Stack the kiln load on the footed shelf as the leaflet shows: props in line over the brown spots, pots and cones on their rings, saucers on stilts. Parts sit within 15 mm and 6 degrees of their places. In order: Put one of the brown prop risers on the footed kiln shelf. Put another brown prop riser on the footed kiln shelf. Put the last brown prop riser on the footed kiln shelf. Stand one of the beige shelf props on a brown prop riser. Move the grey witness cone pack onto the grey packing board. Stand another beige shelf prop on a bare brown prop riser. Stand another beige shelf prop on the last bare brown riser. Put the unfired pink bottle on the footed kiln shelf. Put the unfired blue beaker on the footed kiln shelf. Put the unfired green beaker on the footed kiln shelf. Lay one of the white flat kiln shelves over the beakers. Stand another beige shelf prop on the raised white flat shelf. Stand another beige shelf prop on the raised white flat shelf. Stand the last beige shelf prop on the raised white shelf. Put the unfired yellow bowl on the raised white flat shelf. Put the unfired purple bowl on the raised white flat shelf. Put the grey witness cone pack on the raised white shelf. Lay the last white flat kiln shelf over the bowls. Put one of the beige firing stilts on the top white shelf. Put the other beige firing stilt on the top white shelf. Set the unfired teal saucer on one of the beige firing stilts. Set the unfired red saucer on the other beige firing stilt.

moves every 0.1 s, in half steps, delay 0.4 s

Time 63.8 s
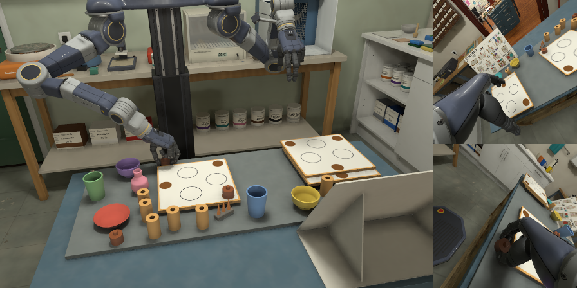C529 R449658501500600500599500517028t515524625i524567626m506567626r490540566l478539559e351584509 L556591530500600500482500598096t515512623i523394624m506394625r490460566l479461560e558599605

R499486502i499493499r500500497l501500497
R502476501
R504468501500502500500r500500497l500500498
R518464499500506500500
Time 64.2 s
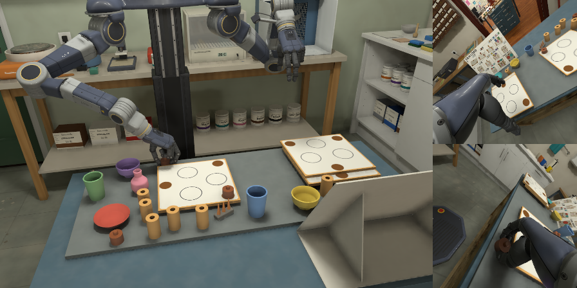C529 R449658501500600500599500517027t515525624i524567625m506568625r490540563l479539557e351584509 L556591530500600500482500598096t515512623i523394624m506394625r490460566l479461560e558599605

R535466496500512500500r500501497l500501498
R556474495500518500500
R573484492500524500500e554514461
R588494489500530500500t500512497r499501499l500501499e574530461
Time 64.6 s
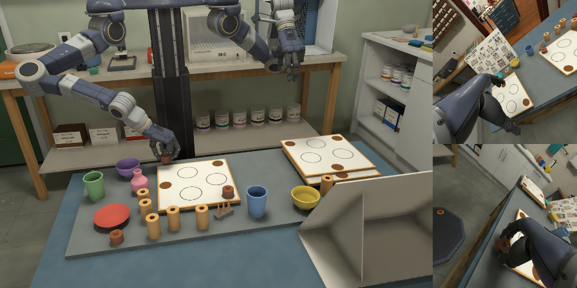C529 R450652501500600500599500516027t515525624i524567626m506568625r491540560l479539554e351581509 L556591530500600500482500598096t515512623i523394624m506394625r490460566l479461560e558599605

R601502485498534499500e587544467
R602506487500534497500e594550478
R598506489500532497500r500501499l500501499e595546486
R583506489498528499500e586536492
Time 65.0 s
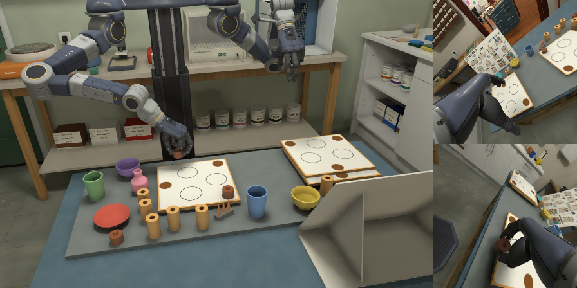C529 R463647499499600500600501501027t515525624i524567626m506568625r491541558l479540552e359582502 L556591530500600500482500598096t515512623i523394624m506394625r490460566l479461560e558599605

R566504492498524499500e571526495
R544502495498518499500
R527502498498510499500
R511500498
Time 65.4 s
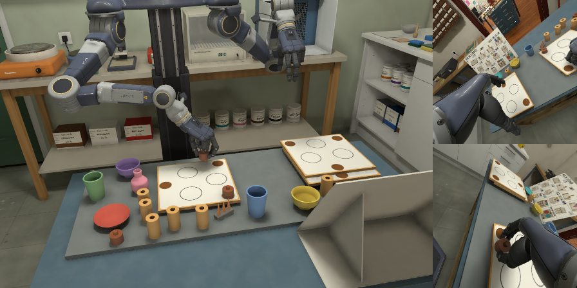C529 R486649496500600501597500477027t514525624i524567626m506568625r490542557l478541551e379592496 L556591530500600500482500598096t515512623i523394624m506394625r490460566l479461560e559598605

hold
hold
hold
R499504502
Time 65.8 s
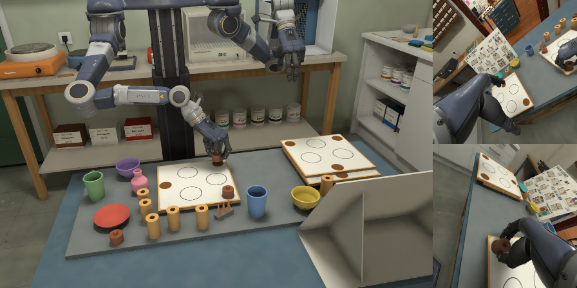C529 R495650495500600500594500466027t514525624i524567626m506568625r490542556l478542551e391596496 L556591530500600500482500598096t515512623i523394624m506394625r490460566l479461560e559599605

R497508500
R496512502
R496514502
R497514500
R499510502
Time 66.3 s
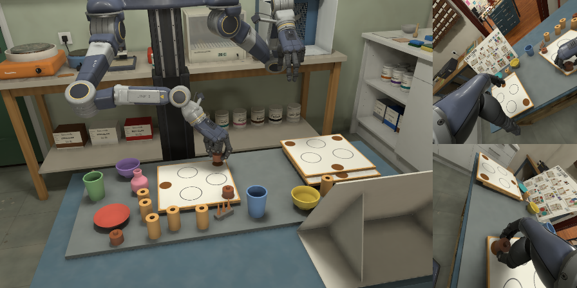C529 R495650495500600500594500466027t514525624i524567626m506568625r490542556l478542551e392596496 L556591530500600500482500598096t515512623i523394624m506394625r490460566l479461560e559599605

hold
hold
Rt502512497r500501499
R497500500
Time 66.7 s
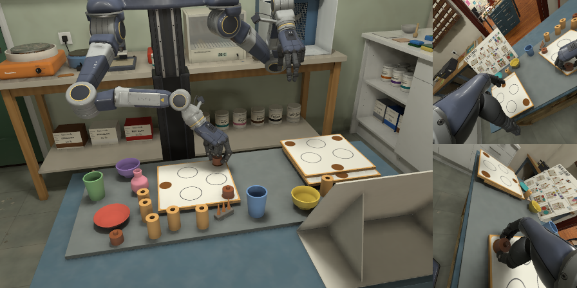C529 R495653495500600500594500466027t514525624i524567626m506568625r490542556l478542551e391597497 L556591530500600500482500598096t515512623i523394624m506394625r490460566l479461560e559599605

Rt502509498i499495499m500496499r500501500
R497498500499502502500t500503500i500498500m500498500r500499500
Rt500499500i500501500m500501500
R499498502500500500500t499498500i500502500m500502500
Rt500497500i500504500m500504500
R499492502t500496500i500504500m500504500
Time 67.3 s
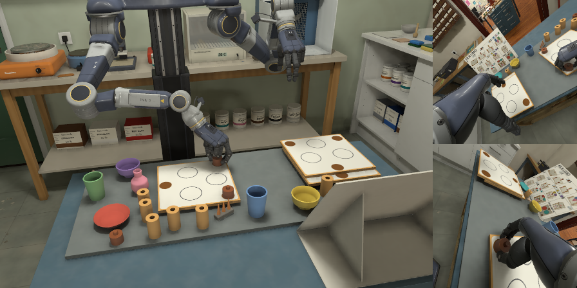C529 R495653495500600500594500466027t514525624i524566626m506568625r490543556l478542551e391598497 L556591530500600500482500598096t515512623i523394624m506394625r490460566l479461560e559599605

R497484500t500492500i500510500m500508500r500498503l501498502
R496474499500502500500t501494500m500507500r500499506l500498505
R492466494500504500500r500499505
R482462484500510500500r499501505e487482490
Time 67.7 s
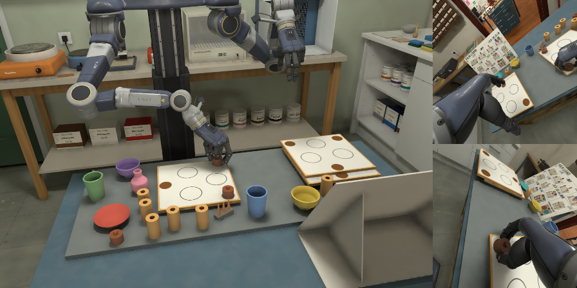C529 R495653495500600500594500465032t514522624i524569626m506570625r490542556l478542551e392598497 L556591530500600500482500598096t515512623i523394624m506394625r490460566l479461560e559599605

R473462472500516500500r500501504l500501503
R464470461500522500500
R457478448500528500500r500500502l500500502
R448486439500534500500
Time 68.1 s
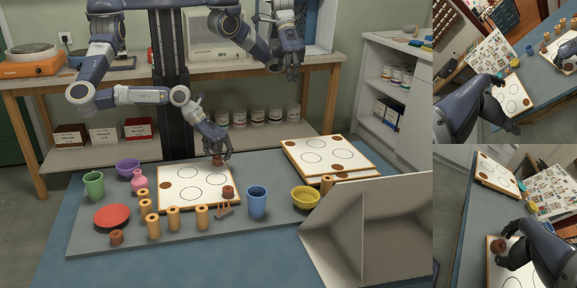C529 R494648494500600500593500464048t515515624i524578626m506578625r490540561l478540555e391596496 L556591530500600500482500598096t515512623i523394624m506394625r490460566l479461560e559599605

R443494435500536500500r500499501e466500512
R443496433498536499500l501500501e470500510
R443496433499536502500e474502511
R443496433500538500500e478502509
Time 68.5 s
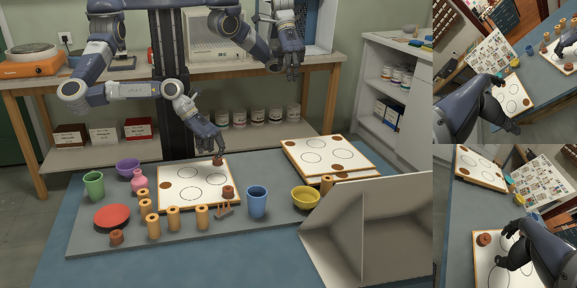C529 R487642485500600500586500449049t515515624i524579626m506579625r490541565l478540558e385594496 L556591530500600500482500598096t515512623i523394624m506394625r490460566l479461560e559599605

R443496433500538500500l500499501
R443496433499538502500
R445496434499536502500
R443498435500536500500
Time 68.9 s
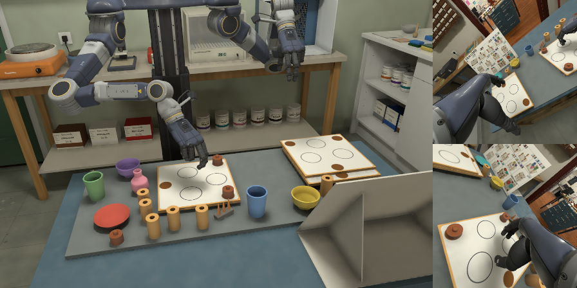C529 R475641470500600500569500427049t515515624i524579626m506579625r490540566l479540559e378595499 L556591530500600500482500598096t515512623i523394624m506394625r490460566l479461560e559599605

R442496434498538499500e494492498
R443496433498538499500
R443496433499536502500
R445498434499536502500
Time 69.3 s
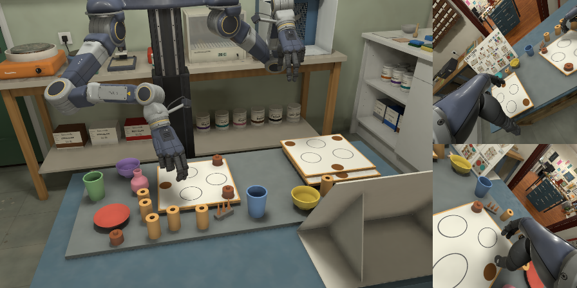C529 R463640454500600500545500411049t515515624i524579626m506579625r490540566l478539560e375595500 L556591530500600500482500598096t515512623i523394624m506394625r490460566l479461560e559599605

R445500434500538500500
R445504434500538500500e512488487
R445508434497536500500e516486485
R445516437497534500500e520490487
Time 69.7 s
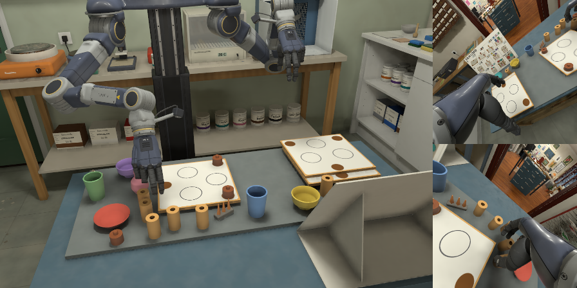C529 R451640439500600500518500402049t515515624i524579626m506579625r490540566l478539560e374594500 L556591530500600500482500598096t515512623i523394624m506394625r490460566l479461560e559599605

R450522443500532500500
R459524452500528500500
R468522463497522500500
R478516476497514500500
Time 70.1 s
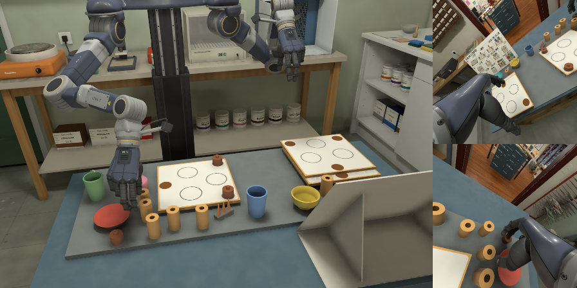C529 R439641424500600500490500401049t515515624i524579626m506579625r490540566l478539560e377591497 L556591530500600500482500598096t515512623i523394624m506394625r490460566l479461560e559599605

R487510488500508500500
R494504495500504500500
R497502500
hold
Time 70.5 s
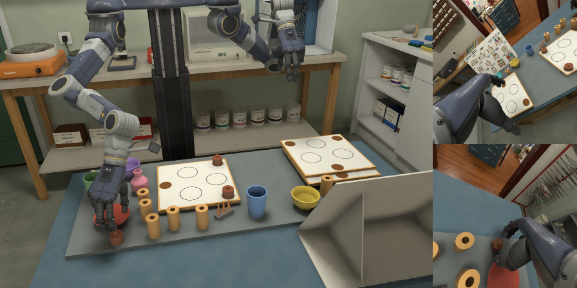C529 R430646413500600500469500405049t515515624i524579626m506579625r490540566l478539560e382590495 L556591530500600500482500598096t515512623i523394624m506394625r490460566l479461560e558599605

hold
R499506502
R500516500
R500528500
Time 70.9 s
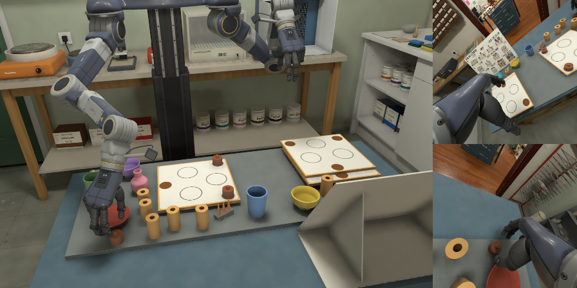C529 R429648410500600500465500406049t515515624i524579626m506579625r490540566l478539560e384590494 L556591530500600500482500598096t515512623i523394624m506394625r490460566l479461560e558599605

R499536502
R499532502
R499524502
R499510502
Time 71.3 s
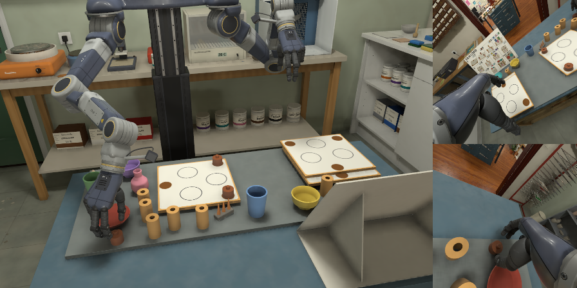C529 R429650410500600500465500406049t515515624i524579626m506579625r490540566l478539560e385591494 L556591530500600500482500598096t515512623i523394624m506394625r490460566l479461560e558599605

hold
R499498502
hold
Rt500504500i499495499m500496500
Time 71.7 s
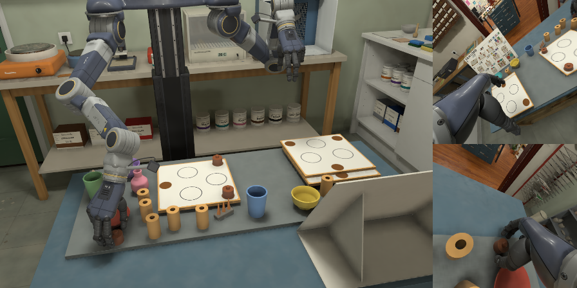C529 R429657410500600500466500406049t515515624i524579626m506579625r490540566l478539560e387593495 L556591530500600500482500598096t515512623i523394624m506394625r490460566l479461560e558599605

R499500502t500512500i499487499m500488500
R499502502t500512500i500487500m500488500
Rt500511500i500489500m500488500
Rt500501500i500501500m500499500
R498500503t500504499i499499499m500498499l501500499
